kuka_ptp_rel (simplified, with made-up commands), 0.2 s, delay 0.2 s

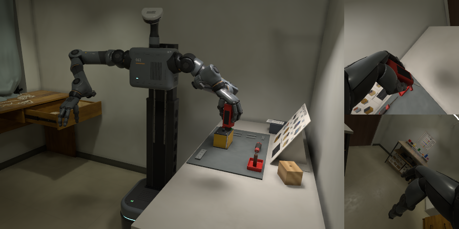R joints 26 91 -60 130 13 -40 82, 520 -269 191, 16 1 -99, 98 9 16, 96, tips 17 -13 122, 29 106 123, 6 107 125, -13 40 66. L joints -13 58 14 128 22 -109 79, 405 524 284, -4 6 -100, -32 -95 -4, 36, tips 11 -21 123, 26 -71 124, 6 -74 125, -14 -66 121. Torso joints 691. Base. Camera 1536 644 613, -91 -31 -28, -33 94 3

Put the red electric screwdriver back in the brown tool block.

R: PTP_REL {A1 -0.05, A2 -0.02, A3 0.00, A4 -0.06, A5 -0.06, A6 0.06, A7 0.02}
L: PTP_REL {A1 0.62, A2 0.45, A3 2.15, A4 -7.07, A5 -0.86, A6 1.22, A7 0.04}
L: GRIP(20.1)
